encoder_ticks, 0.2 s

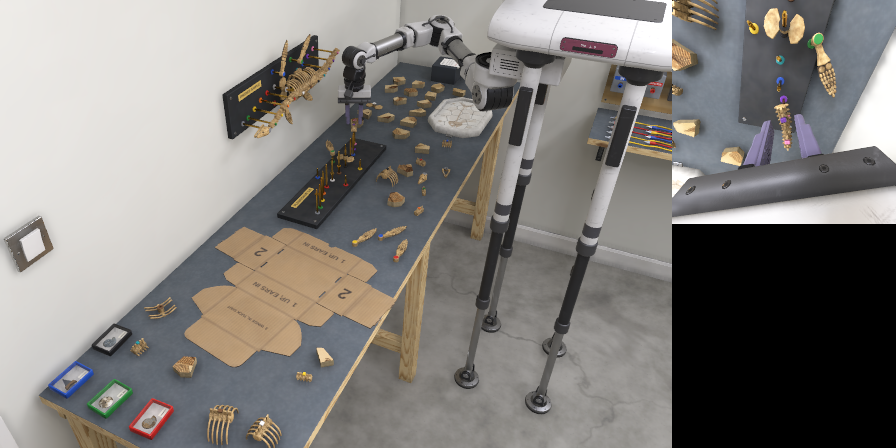R joints 47 104 -89 113 -77 86 -50, 681 84 132, 0 0 -100, 89 45 0, 30. Torso joints 669. Base. Camera -130 1753 1062, 38 -71 -60, -89 -46 -1
2580,3226,1039,3339,1170,3026,1477,30,669,0,0,2048

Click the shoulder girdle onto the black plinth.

2628,3234,1065,3322,1193,3047,1432,30,669,0,0,2048
